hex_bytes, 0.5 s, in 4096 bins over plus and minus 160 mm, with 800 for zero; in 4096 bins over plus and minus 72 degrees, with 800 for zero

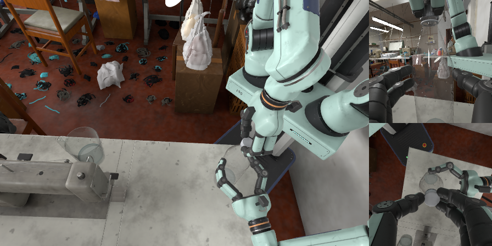R 214 522 301, 0 100 0, 15 0 -99, 22, tips 0 -23 176, 15 22 177, -15 22 178. L 212 651 288, -23 -5 97, 97 0 23, 80, tips 0 57 176, 15 -46 178, -15 -46 178. Camera 850, 5 83 56, 100 -6 0

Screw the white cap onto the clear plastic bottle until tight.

81380E8067FE7FED0DF44800800800800800800800800800800800800800800800918800800800800800800800800800
